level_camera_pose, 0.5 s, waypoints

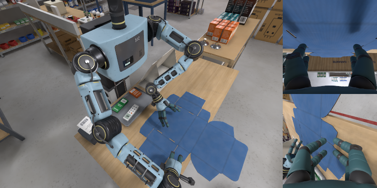R 123 718 197, 29 74 61, -32 67 -67, 15, tips 19 -16 131, 19 15 131, -19 15 131, -19 -16 131. L 141 713 441, 54 72 -44, 64 0 77, 112, tips 19 66 131, 19 -66 131, -19 -66 131, -19 66 131. Base. Camera 1566, -4 74 67, 100 6 0
R531680299529574561468567433015t500500500i500500500m500500500r500500500 L535678360554572456564500577112t500500500i500500500m500500500r500500500 B500500500

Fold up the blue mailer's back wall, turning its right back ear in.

R531682300529574560468567433014 L535686360557567452565500576112
